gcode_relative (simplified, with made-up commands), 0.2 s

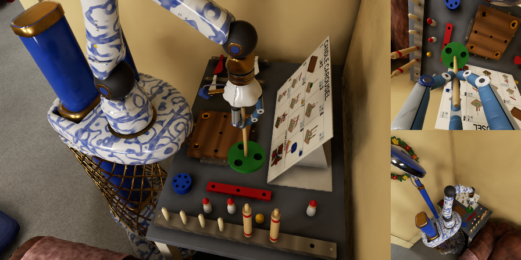R 418 72 1052, 1 0 -100, -4 100 0, 4, tips 0 -10 146, 8 5 147, -9 5 146. Base. Camera 685 -429 1694, -43 49 -75, 84 52 -14

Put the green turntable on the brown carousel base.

G91 G1 X-40.1 Y21.7 Z-6.7 A0.0 B0.0 C0.0 S9.3
